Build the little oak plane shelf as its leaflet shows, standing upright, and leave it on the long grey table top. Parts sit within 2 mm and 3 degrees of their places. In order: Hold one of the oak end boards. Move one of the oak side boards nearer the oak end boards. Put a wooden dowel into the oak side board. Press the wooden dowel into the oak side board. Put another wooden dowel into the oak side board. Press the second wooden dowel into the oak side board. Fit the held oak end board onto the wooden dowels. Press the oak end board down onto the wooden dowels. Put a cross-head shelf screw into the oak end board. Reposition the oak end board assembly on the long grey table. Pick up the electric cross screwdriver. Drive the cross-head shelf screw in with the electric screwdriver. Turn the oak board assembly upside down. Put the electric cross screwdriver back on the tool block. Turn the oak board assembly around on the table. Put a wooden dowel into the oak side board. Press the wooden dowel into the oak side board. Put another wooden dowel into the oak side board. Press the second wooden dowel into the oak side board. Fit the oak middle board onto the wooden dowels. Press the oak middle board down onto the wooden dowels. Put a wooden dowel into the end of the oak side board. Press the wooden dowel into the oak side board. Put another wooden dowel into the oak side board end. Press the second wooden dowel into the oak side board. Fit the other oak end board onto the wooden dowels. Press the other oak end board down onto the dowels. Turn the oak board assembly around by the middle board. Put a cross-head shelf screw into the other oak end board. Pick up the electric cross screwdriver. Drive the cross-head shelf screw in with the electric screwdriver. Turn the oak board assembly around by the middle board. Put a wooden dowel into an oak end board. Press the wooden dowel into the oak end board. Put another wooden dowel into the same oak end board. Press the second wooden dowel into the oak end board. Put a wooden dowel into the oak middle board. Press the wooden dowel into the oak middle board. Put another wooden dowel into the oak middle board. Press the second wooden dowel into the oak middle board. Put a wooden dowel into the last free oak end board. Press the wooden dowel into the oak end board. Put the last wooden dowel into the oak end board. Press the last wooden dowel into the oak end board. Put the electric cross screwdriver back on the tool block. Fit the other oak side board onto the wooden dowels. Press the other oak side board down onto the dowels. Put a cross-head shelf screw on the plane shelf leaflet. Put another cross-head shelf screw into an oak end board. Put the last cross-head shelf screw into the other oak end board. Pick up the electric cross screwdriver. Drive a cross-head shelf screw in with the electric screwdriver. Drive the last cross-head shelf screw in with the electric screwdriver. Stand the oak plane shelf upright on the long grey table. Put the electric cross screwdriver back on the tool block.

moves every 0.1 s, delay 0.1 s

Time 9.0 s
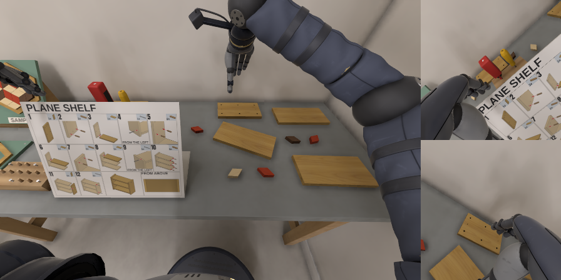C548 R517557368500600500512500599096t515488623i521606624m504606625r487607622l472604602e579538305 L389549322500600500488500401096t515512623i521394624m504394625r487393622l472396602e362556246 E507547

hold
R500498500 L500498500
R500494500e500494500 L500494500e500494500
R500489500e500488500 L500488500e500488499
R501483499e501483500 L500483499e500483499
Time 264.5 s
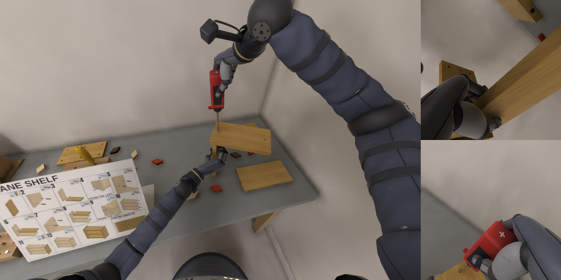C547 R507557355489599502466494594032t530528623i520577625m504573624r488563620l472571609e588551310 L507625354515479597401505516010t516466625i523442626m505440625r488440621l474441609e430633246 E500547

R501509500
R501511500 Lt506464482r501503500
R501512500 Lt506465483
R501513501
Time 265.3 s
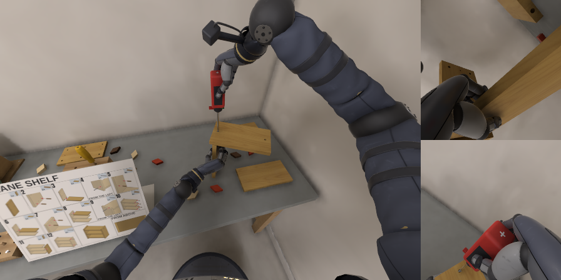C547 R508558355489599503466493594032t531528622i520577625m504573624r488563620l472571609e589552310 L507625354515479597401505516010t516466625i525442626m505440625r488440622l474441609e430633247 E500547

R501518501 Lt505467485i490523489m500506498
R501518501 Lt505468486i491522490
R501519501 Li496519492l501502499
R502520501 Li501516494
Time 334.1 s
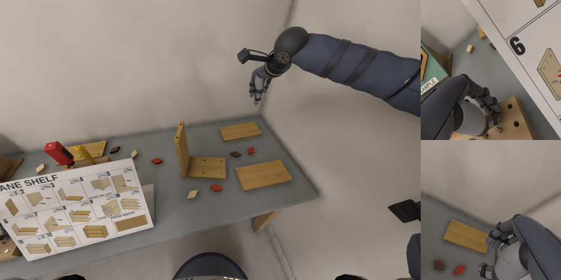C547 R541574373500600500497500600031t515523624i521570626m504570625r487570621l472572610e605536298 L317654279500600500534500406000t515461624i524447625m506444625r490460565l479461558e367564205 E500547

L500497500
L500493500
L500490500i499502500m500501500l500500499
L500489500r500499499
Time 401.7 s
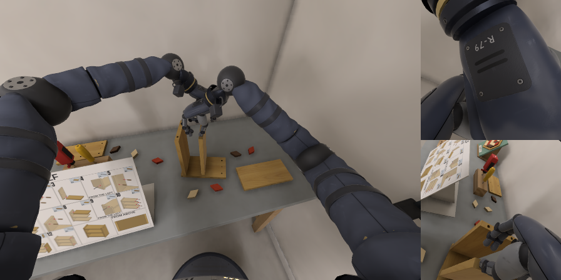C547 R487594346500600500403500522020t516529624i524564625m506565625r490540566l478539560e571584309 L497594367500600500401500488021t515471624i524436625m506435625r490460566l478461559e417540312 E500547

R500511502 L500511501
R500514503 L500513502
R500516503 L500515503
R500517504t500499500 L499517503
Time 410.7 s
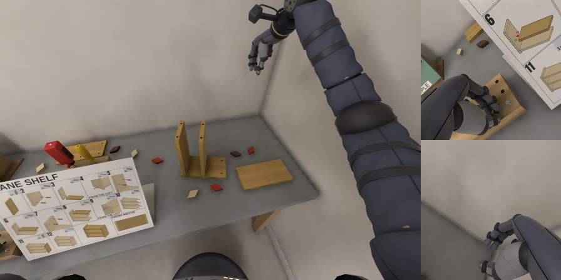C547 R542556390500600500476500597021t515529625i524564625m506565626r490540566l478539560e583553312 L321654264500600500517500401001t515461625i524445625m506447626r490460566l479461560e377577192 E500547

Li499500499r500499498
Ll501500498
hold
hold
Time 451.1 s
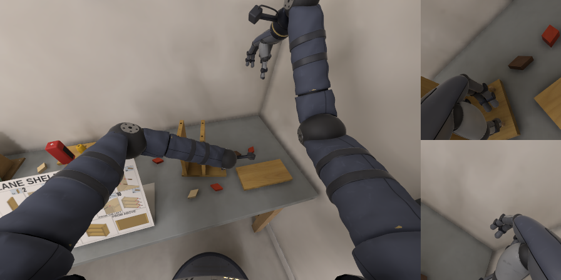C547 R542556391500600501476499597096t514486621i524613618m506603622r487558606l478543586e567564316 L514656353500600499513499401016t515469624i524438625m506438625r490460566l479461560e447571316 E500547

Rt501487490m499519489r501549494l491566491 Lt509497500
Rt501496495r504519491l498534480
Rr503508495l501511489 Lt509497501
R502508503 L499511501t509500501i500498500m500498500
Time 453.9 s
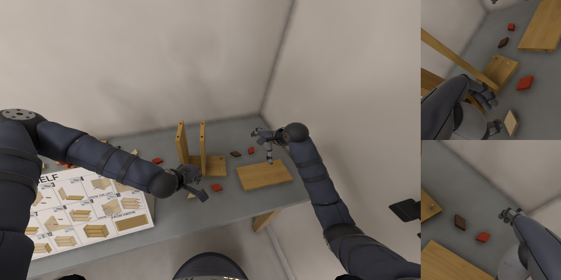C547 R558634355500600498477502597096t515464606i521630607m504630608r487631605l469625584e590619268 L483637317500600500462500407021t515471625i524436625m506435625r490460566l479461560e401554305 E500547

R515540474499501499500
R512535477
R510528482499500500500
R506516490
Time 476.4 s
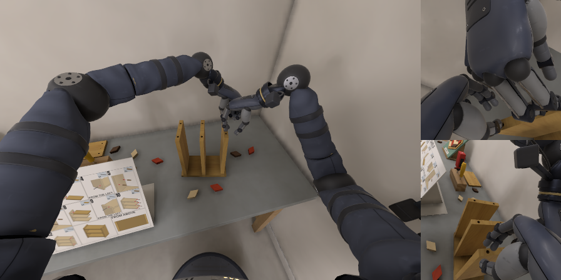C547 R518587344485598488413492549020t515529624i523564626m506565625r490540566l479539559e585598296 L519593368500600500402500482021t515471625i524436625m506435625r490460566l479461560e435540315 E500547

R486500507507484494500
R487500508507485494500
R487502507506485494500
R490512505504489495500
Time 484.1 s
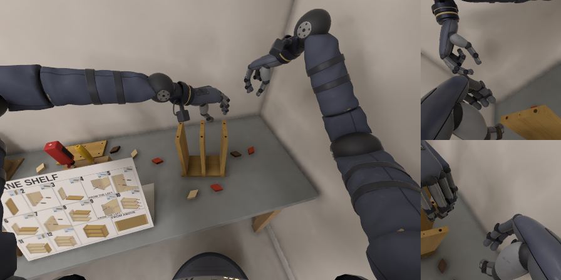C547 R540568375500600499437501578021t515529624i523564626m506565625r490540566l478539560e588571307 L506583357532591528415540467036t516478624i521428625m504426625r488424621l473422609e401529301 E500547

R504494509500507499500 L502501491504497494500e486527499
R504494508500507500500 L502500493504497494500
R506495509500507500500 L501500494504496494500
R506494509500506500500 L501500494504496494500
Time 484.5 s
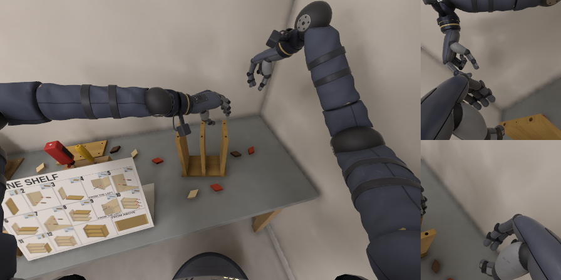C547 R542565379500600499446501584021t515529624i523564626m506565625r490540566l478539560e588568308 L508582353539585535421550466041t515481624i521425625m504425625r488424621l473422609e396539300 E500547

R507492511500509500500 L502500490506495491500
R509488516501513500500 L503502485508493488500
R510486520501515499500 L502504483510491486500
R510487519500515499500 L503504482511491484500
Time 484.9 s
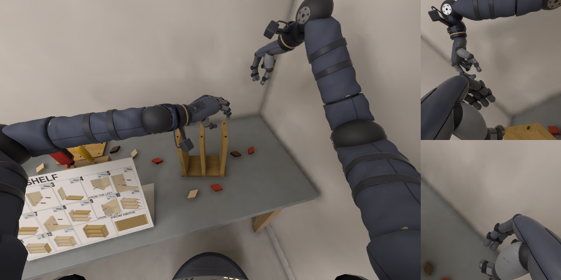C547 R546562385500600499459501591021t515529624i523564626m506565625r490540566l478539560e586563310 L509582349546576546431563465041t515481624i521425625m504425625r488424621l473422609e392562298 E500547

R509489516500513500500 L504505480512490482500
R506494509501507500500 L506506479513489482500
L506506479513489481500
L506505479513489481500e536574445
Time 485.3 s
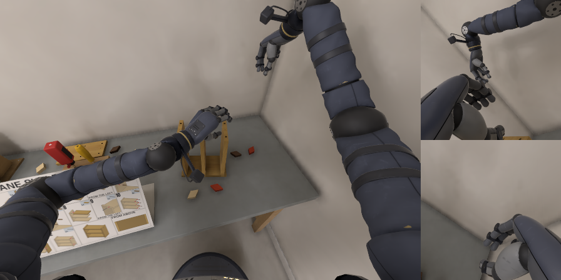C547 R549557392500600499476501597021t515529624i523564626m506565625r490540566l478539560e583557312 L510583341554553565455584469041t515482624i521425625m504425625r488424621l473422609e397597285 E500547

L506505479512489482500e543565438
L506505481511491484500
L505506485509492487500
L504505491505495493500
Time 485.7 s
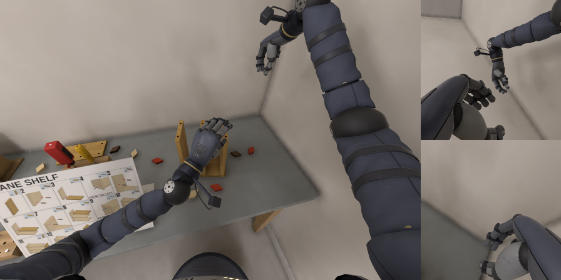C547 R550557392500600500476500597021t515529624i523564626m506565625r490540566l478539560e583557312 L512584333554526580483597480041t515482624i521425625m504425625r488424621l473422609e414625259 E500547

hold
hold
hold
hold
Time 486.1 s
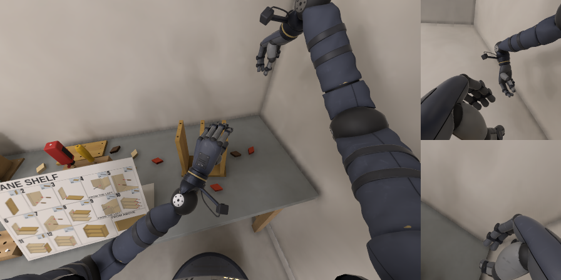C547 R550557392500600500476500597021t515529624i523564626m506565625r490540566l478539560e583557312 L513585331552519584490598484041t515482624i521425625m504425625r488424621l473422609e421630250 E500547

hold
R501499499 L501499499
R501499501 L501499500
R500499501
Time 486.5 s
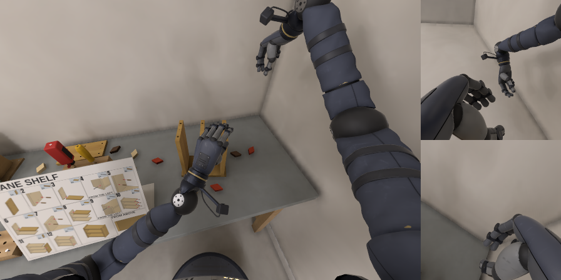C547 R550557392500600500476500597021t515529624i523564626m506565625r490540566l478539560e583557312 L513585331552519584490598484041t515482624i521425625m504425625r488424621l473422609e421630250 E500547

hold
hold
hold
hold
L500501499502499501500e502502495
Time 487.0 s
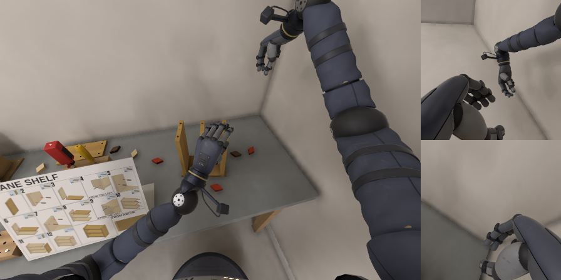C547 R550557392500600500476500597021t515529624i523564626m506565625r490540566l478539560e583557312 L513585331552519584490598484041t515482624i521425625m504425625r488424621l473422609e421630250 E500547

L499502498504498504500e503502492
L497503497507496508500e502503489
L496505497510494511500e503503486
L496509496511493515500e503503482
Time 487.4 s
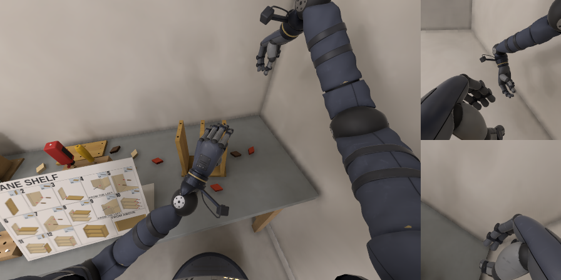C547 R550557392500600500476500597021t515529624i523564626m506565625r490540566l478539560e582557312 L512586330548517586484598490041t515482624i521425625m504425625r488424621l473422609e422631247 E500547

L495512495513492519500e503503479
L495516495514491522500e504503476
L495521495513491525500e505503474
L495526494512490528500e505502472
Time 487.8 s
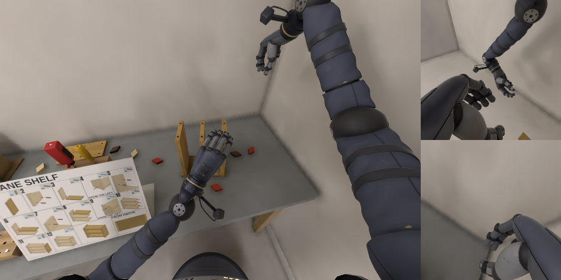C547 R550557392500600500476500597021t515529624i523564626m506565625r490540566l478539560e583557312 L510591329533510594458590505041t515482624i521425625m504425625r488424621l473422609e424632238 E500547

L493531494512490530500e505500471
L492534495510491531500e505499470
L490537496508491532500
L489537496506492531500
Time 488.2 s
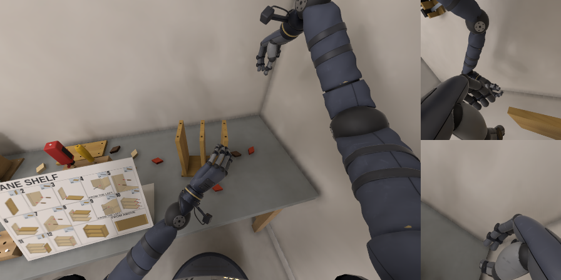C547 R550557392500600500476500597021t515529624i523564626m506565625r490540566l478539560e582557312 L506604327515504599421561510041t515482624i521425625m504425625r488424621l473422609e425632226 E500547

L488536495504493529500e505496475
L487533495503494526500e503496479
L487530495502495523500
L489523496501497518500
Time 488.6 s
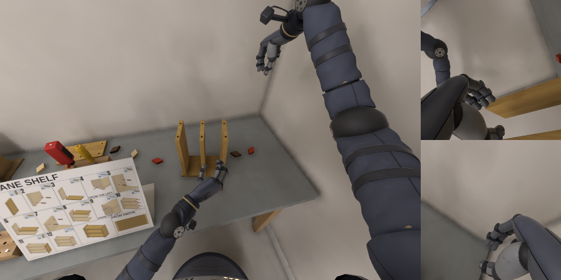C547 R550557392500600500476500597021t515529624i523564626m506565625r490540566l478539560e582557312 L500620325504500600402521503041t515482624i521425625m504425625r488424621l473422609e427631215 E500547

L492515497500498513500
L496509498500499507500
L498503499500499502500
hold
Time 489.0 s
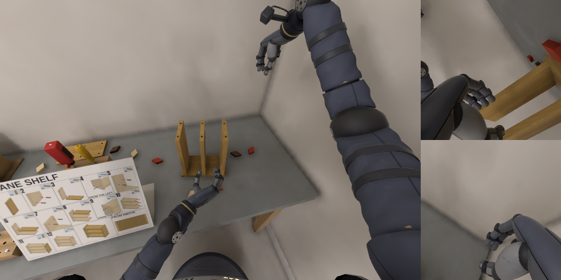C547 R550557392500600500476500597021t515529624i523564626m506565625r490540566l478539560e583557312 L497627323500500600400500500041t515482624i521425625m504425625r488424621l473422609e428630210 E500547

hold
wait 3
L500500501
hold
hold
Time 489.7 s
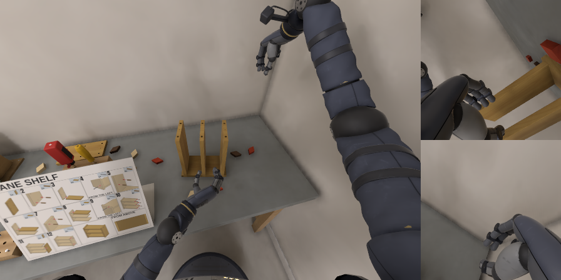C547 R550557392500600500476500597021t515529624i523564626m506565625r490540566l478539560e582557312 L497627323500500600400500500041t515482624i521425625m504425625r488424621l473422609e428630210 E500547

L499502502
L494509510
L490517518500501500500
L488520522
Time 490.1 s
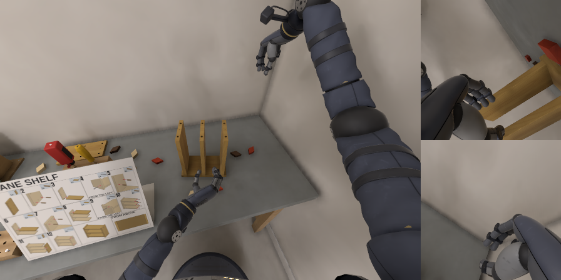C547 R550557392500600500476500597021t515529624i523564626m506565625r490540566l478539560e582557312 L495629325500500600400500500041t515482624i521425625m504425625r488424621l473422609e427630212 E500547

L489519520
L494511512
L498503503
hold
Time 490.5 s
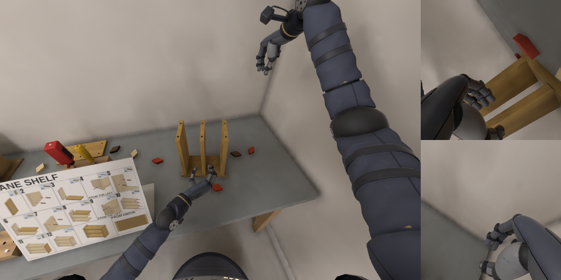C547 R550557392500600500476500597021t515529624i523564626m506565625r490540566l478539560e583557311 L492636333501500600400500501041t515482624i521425625m504425625r488424621l473422609e420630222 E500547

hold
L500500500
hold
hold
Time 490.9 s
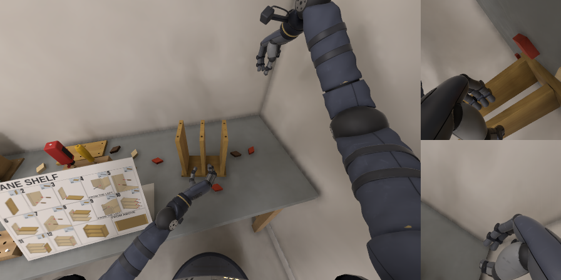C547 R550557392500600500476500597021t515529624i523564626m506565625r490540566l478539560e583557312 L491636333501500600400500501041t515482624i521425625m504425625r488424621l473422609e419630222 E500547

Le505501497
hold
hold
Le509501494
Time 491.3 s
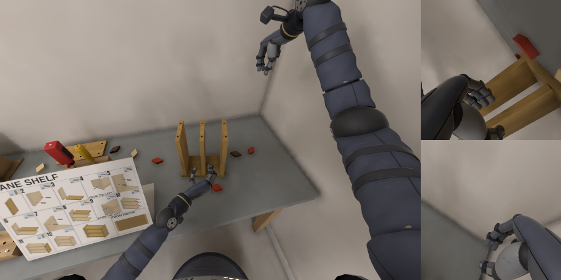C547 R550557392500600500476500597021t515529624i523564626m506565625r490540566l478539560e582557312 L491636333501500600400500501041t515482624i521425625m504425625r488424621l473422609e420631221 E500547

L500500500
Le515502491
Le523503487
Le524502487
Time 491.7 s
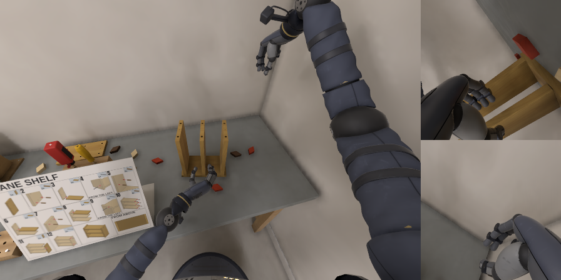C547 R550557392500600500476500597021t515529624i523564626m506565625r490540566l478539560e583557312 L491636333501500600400500501041t515482624i521425625m504425625r488424621l473422609e425631218 E500547

hold
hold
hold
L500500515e499503515
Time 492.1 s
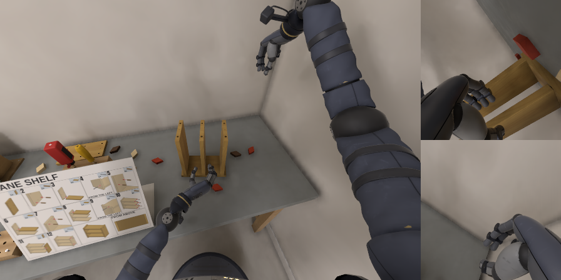C547 R550557392500600500476500597021t515529624i523564626m506565625r490540566l478539560e582557312 L491636333501500600400500501041t515482624i521425625m504425625r488424621l473422609e430632215 E500547

L500499529e500505529
L500500534e501505533
L501501533e496503535
L501500531e496501534
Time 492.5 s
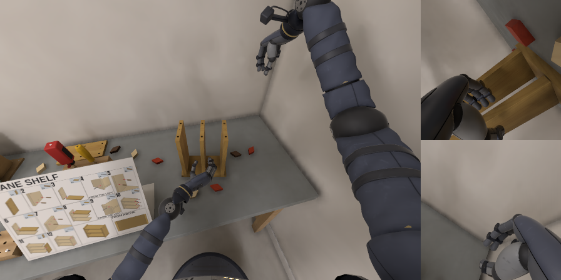C547 R550557392500600500476500597021t515529624i523564626m506565625r490540566l478539560e583557312 L491636343500500600400500500041t515482624i521425625m504425625r488424621l473422609e431633225 E500547

L500500527e499500529
L499500516e501500516
L500500505e501500505
Le501500500
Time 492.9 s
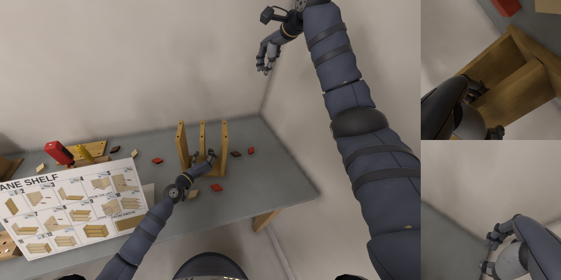C547 R550557392500600500476500597021t515529624i523564626m506565625r490540566l478539560e583557312 L492636354500500600400500500041t515482624i521425625m504425625r488424621l473422609e430634237 E500547

hold
Lt500496500i500503500m500504500r500504500l500504500
Li500504500m500505500r500505500
Lt500496500i500504500m500505500r500505500l500504500
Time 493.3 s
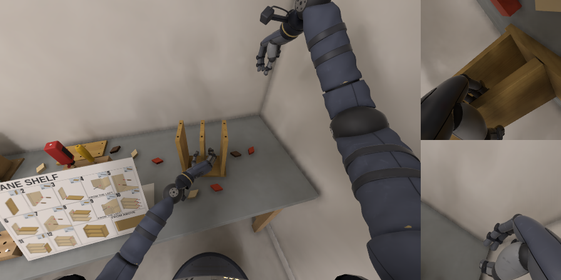C547 R550557392500600500476500597021t515529624i523564626m506565625r490540566l478539560e583557312 L492636355501500600400500501040t515481624i521426625m504426625r488425621l473423609e430634237 E500547

Lt500496500i500504500m500505500r500505500l500505500
Li500504500m500505500r500505500l500505500
Lt500496500i500504500m500505500r500505500l500505500
Lt500496500i500504500m500505500r500505500l500505500
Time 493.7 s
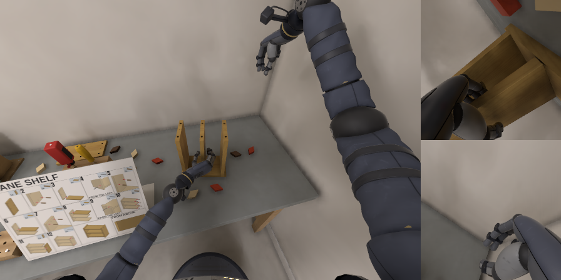C547 R550557392500600500476500597021t515529624i523564626m506565625r490540566l478539560e583557312 L492636355501500600400500501029t515476624i521431625m504433625r488432621l473430609e430634237 E500547

Lt500496500i500504500m500505500r500505500l500505500
Lt500496500i500504500m500505500r500505500l500505500
Lt500496500i500504500m500505500r500505500l500505500
Lt500496500i500504500m500502500r500505500l500505500
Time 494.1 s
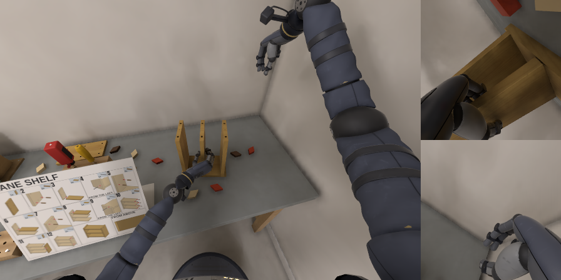C547 R550557392500600500476500597021t515529624i523564626m506565625r490540566l478539560e583557312 L492636354501500600400500501019t515471624i521436625m504439625r488439621l472436609e430634237 E500547

Lt500496500i500504500m500499500r500502500l500504500
Lt500501500i500504500r500499500
Lt500501500i500504500
Lt502477492i500510496m500507497r500504498l501502499
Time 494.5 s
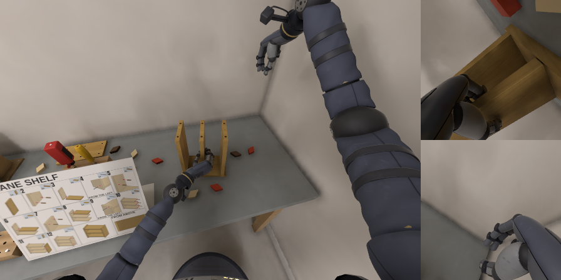C547 R550557392500600500476500597021t515529624i523564626m506565625r490540566l478539560e582557312 L492636354501500600400500501014t515469625i521440625m504439626r487440622l472441609e430634237 E500547

Lt505456478i499521490m501514494r501506498l501503499
Lt509446461i498530482m501518491r501508497l501504499
Lt509447462i498530483r501508497
Li497531483
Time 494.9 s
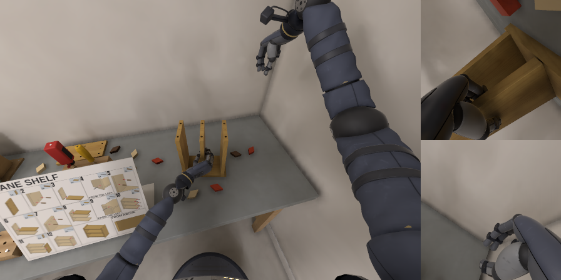C547 R550557392500600500476500597021t515529624i523564626m506565625r490540566l478539560e582557312 L492636355500500600400500500009t515466624i522442625m503441625r488441621l472441609e430634237 E500547

Lt509449464i498530484l501504499
Lt508451467i498528485m502516492
Lt507456473i498525487m502514493r501507497e496500502
Lt506460478i498522489m502513494r501506498e488498507
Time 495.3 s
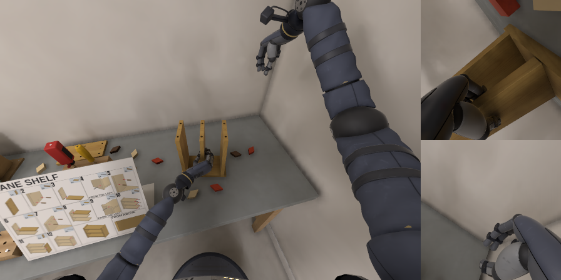C547 R550557392500600500476500597021t515529624i523564626m506565625r490540566l478539560e582557312 L492636355500500600400499500009t515466624i521442625m503441625r488441621l472442609e430634237 E500547

Lt505463481i498521491m501512495r500505498e481496510
Lt504464482i497519491m501511495e481495511
Lt503465484i495518492m501510496l500503499e484496509
Lt503468485i495517492
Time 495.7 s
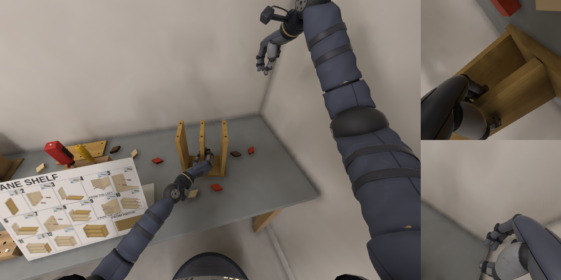C547 R550557392500600500476500597021t515529624i523564626m506565625r490540566l478539560e582557312 L492636355500500600400500500010t516466624i525442625m504441625r487441621l472442609e425633240 E500547

L499496500500501500500e495498503
L499491500t504466484i498518492l502503499e501500500
L499482500500501498500t505463481i498520491m500512495r501505498e504501498
L499472501501501495500t504461479i498521490m500512494
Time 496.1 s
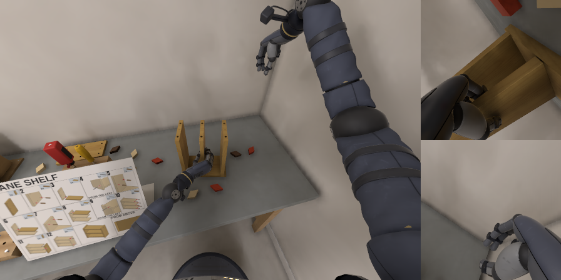C547 R550557392500600500476500597021t515529624i523564626m506565625r490540566l478539560e582557311 L491635354501501600400499501010t517467624i521442625m505442625r487442621l473442609e424632240 E500547

L499467501501501492500t501460479l499502500
L499465500501502489500t499459477i501523489m501512494l499500500
L498466499501503485500t496459477i493524488l499500500
L498468500500503482500t494460478l500501500
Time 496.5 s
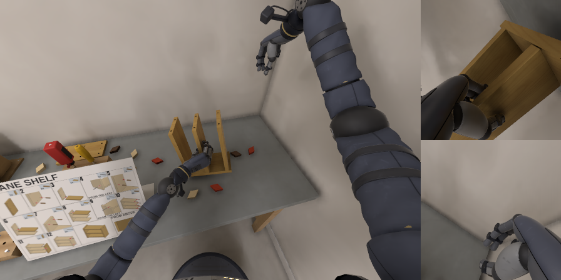C547 R550557392500600500476500597021t515529624i523564626m506565625r490540566l478539560e582557311 L491623355504501600401512504009t524465624i523441625m505442625r488443621l473444609e425632240 E500547

L497479501499503479500t494460478i498525488r501504499e442471543
L495485502499502478500t493460477e438461551
L491494502498501478500l500501500e462469536
L495495500499502477500t492461478e484482523
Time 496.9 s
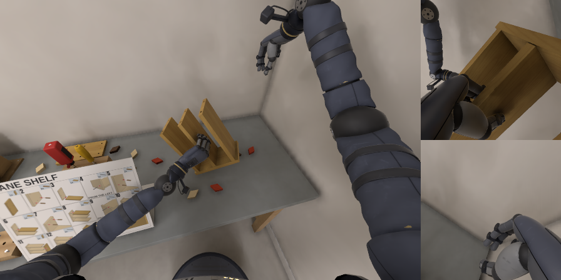C547 R550557392500600500476500597021t515529624i523564626m506565625r490540566l478539560e583557311 L490616355508502600409542507008t524465624i522441625m505443625r488444621l473445609e405622255 E500547

L497495500499502477500e497493514
L497494501499502476500t491461479i498522490l501501500e504499508
L497496501499501476500e509503505
L497497501498500477500t493461480i498518492m499510495r500503499l502502499
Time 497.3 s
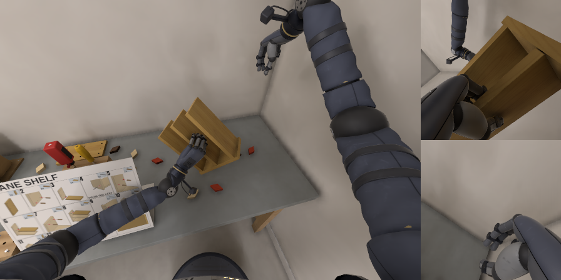C547 R550557392500600500476500597021t515529624i523564626m506565625r490540566l478539560e582557311 L488615356512501599430571508009t519468624i521444624m505443625r488443621l473444609e401618262 E500547

L497496501498500477500t496461481i499516493m499508496
L497496501498500477500t498461482i501512495
L498497500498500477500i502509496m500506497r500503499l502503499
L498497500498500477500t502460482i501507497m500505498l501503499
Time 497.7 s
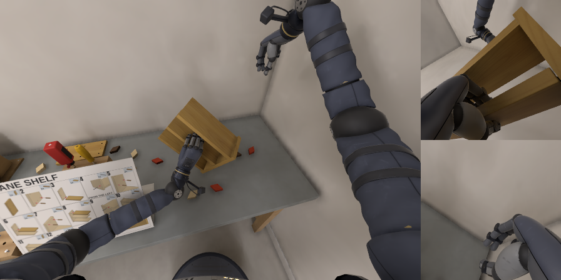C547 R550557392500600500476501597021t515529624i523564626m506565625r490540566l478539560e583557311 L487615357513501599457590505010t511472625i520448623m504445624r488442622l473441610e407620263 E500547

L498496500497500476500t502461483i500505497
L498496501497499476500t503462484i500504498m501504498
L499497501498499477500t504463485
L500497500498500477500t506461483
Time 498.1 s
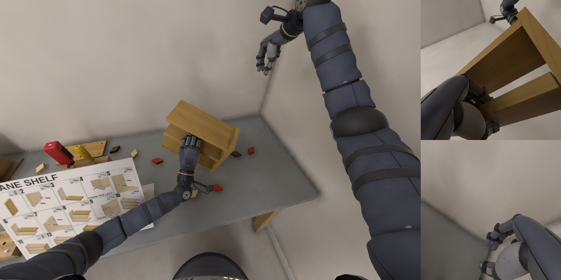C547 R550557392500600500476501597021t515529624i523564626m506565625r490540566l478539560e583557311 L486615358513501599491600500011t509472625i520448623m504444624r488441622l473439610e414624262 E500547

L500497500497500477500t507459482i500504499l500505498
L500497500497499477500t508458481i500505498m500505498r501505498
L500497500497499477500t509456480
L500497500497500477500t509457480e519505500
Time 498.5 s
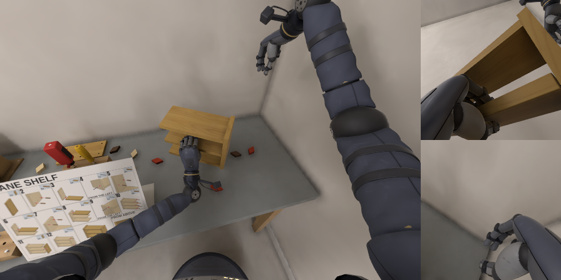C547 R550557392500600500476501597021t515529624i523564626m506565625r490540566l478539560e583557311 L486615359513501599525597496010t509472625i521448623m505444624r488441622l473439609e423627262 E500547

L501497500497500476500t510457480r500505498l500504499
L501496501498499476500t510458481i500504499
L501497500498499477500t511458481
L502497500497500477500t512458481m500505498
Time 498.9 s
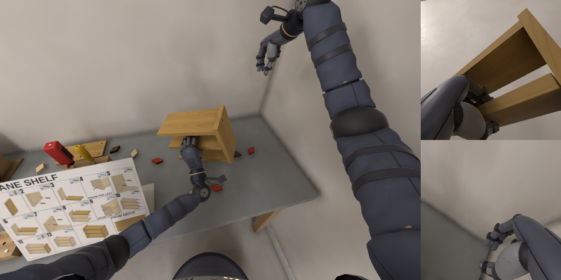C547 R550557392500600500476501597021t515529624i523564626m506565625r490540566l478539560e583557311 L486615360512500599556582493010t509472625i521448623m505444624r488441622l472439609e431629261 E500547

L502496500497500477500t513459482i499504498
L502496500498500477500t513460483i499503499m500504499r500505498
L502497500497500476500t513461484i499502499
L502497500497500476500t514462484m500504498
